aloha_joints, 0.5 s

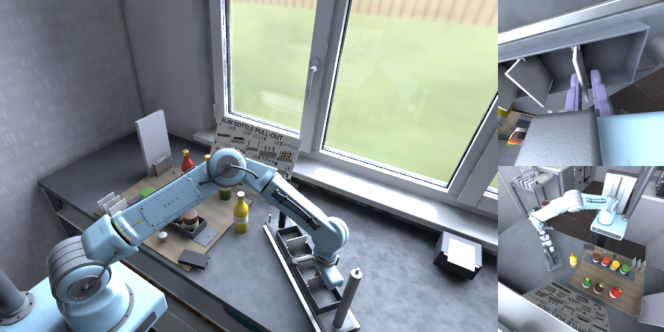R joints 22 66 -46 79 33 67 -59, 487 -441 91, 0 1 -100, -62 -78 -1, 14. Torso joints 587. Base. Camera -80 -539 886, 69 43 -58, 54 -84 1
[0.383, 1.151, -0.801, 1.376, 0.580, 1.174, -1.032, 0.19, 0.587, 0.000, 0.000, 0.000]

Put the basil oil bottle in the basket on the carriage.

[0.286, 1.036, -0.843, 1.438, 0.496, 1.237, -1.042, 0.19, 0.587, 0.000, 0.000, 0.000]
